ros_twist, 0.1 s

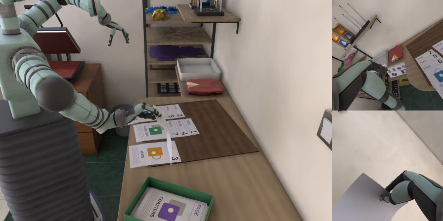R 362 -511 239, 81 -42 -41, 24 -39 89, 0, tips 12 32 105, 14 43 106, 5 37 58. L 466 38 365, 0 0 -100, -100 0 0, 81, tips 13 10 103, 18 -89 104, 3 -90 105. Base. Camera -56 -1208 722, 47 73 -49, 84 -54 0

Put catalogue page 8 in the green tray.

right_twist: {linear: {x: -0.072, y: -0.260, z: 0.060}, angular: {x: 0.06, y: 0.01, z: -0.48}}
right_gripper: {position: 0.000}
right_thumb: {thumb_x: 0.000, thumb_y: 0.000, thumb_z: 0.000}
right_index: {index_x: 0.000, index_y: 0.000, index_z: 0.000}
right_middle: {middle_x: 0.000, middle_y: 0.000, middle_z: 0.000}
left_twist: {linear: {x: 0.000, y: 0.000, z: 0.000}, angular: {x: 0.00, y: 0.00, z: 0.00}}
left_gripper: {position: 0.081}
left_thumb: {thumb_x: 0.000, thumb_y: 0.000, thumb_z: 0.000}
left_index: {index_x: 0.000, index_y: 0.000, index_z: 0.000}
left_middle: {middle_x: 0.000, middle_y: 0.000, middle_z: 0.000}
cmd_vel: {linear: {x: 0.000, y: 0.000}, angular: {z: 0.00}}
